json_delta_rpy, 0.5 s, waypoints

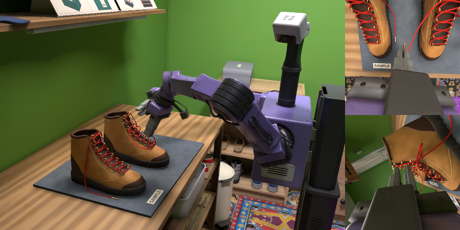R 622 15 196, 44 82 -36, -34 -22 -91, 12. L 504 204 191, 39 5 -92, -19 -97 -13, 3. Base. Camera 58 1267 671, 30 -89 -34, -94 -33 4

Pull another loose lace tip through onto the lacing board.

{"right": {"position": {"x": -0.3, "y": -0.2, "z": 0.5}}, "left": {"position": {"x": 43.1, "y": -32.2, "z": 32.1}, "rotation": {"roll": 24.7, "pitch": 0.1, "yaw": -48.7}, "grip": 0.00}}
